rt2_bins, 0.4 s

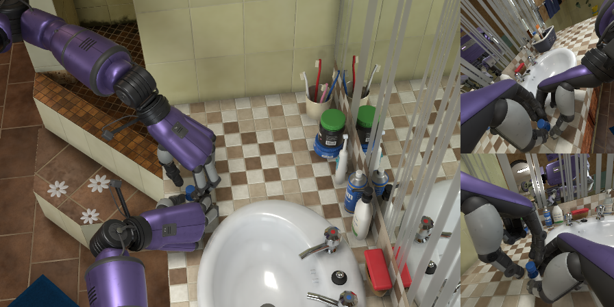R 598 411 891, 17 75 -64, 98 -21 1, 26, tips 27 56 217, 42 108 220, 12 108 219, -18 75 98, -39 73 89. L 597 419 958, -1 0 -100, -81 59 1, 37, tips 26 -50 217, 41 -113 219, 10 -115 220, -17 -71 116, -37 -68 104. Camera 651 -658 2458, 4 61 -79, 99 -11 -4

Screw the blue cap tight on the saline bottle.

0 128 128 128 128 128 128 237 128 128 128 128 128 128 128 128 128 128 128 128 128 128 128 128 127 128 128 128 222 198 128 128 128 128 128 128 129 130 127 128 128 128 128 128 128
